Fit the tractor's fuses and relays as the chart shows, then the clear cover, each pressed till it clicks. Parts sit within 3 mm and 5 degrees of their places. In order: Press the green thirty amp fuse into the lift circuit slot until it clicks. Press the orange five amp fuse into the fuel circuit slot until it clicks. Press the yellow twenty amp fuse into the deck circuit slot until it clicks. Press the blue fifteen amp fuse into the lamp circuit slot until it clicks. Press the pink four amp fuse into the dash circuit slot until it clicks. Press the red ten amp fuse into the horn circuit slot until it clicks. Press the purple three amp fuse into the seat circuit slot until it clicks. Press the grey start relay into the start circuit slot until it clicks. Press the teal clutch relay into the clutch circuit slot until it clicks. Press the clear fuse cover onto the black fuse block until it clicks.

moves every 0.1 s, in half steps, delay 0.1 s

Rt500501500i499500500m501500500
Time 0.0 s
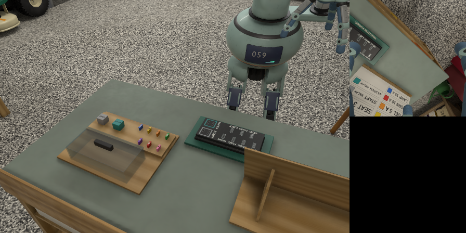C541 R591577412500600501597500476142t500418647i571541647m429541647e591472488

R500498500t500512500i490494500m510494500
R500494500
R500494500t500510499i491495499m509495499
R500496500t500507499i491495499m509495499
Rt500506500i490495500m510495500
Rt500505500i490494500m510494500
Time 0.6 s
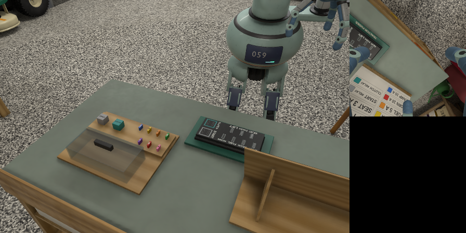C541 R591576412500600501597500476118t500432646i558533647m442533647e591471488

Rt500506500i489494500m511494500
Rt500507500i490494500m510494500
Rt500508500i490494500m510494500
Rt500509500i490494500m510494500
Rt500509500i490494500m510494500 B504496496
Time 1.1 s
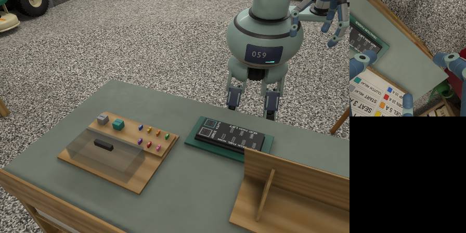C541 R591576412500600501597500476087t500443647i542525647m458525647e591471488

Rt500509500i490494500m510494500 B511489488
Rt500511500i490494500m510494500 B520481478
Rt500512500i489494500m510494500 B527475471
Rt500512500i489494500m510494500 B532470466
Rt500512500i489494500m511494500 B534468464
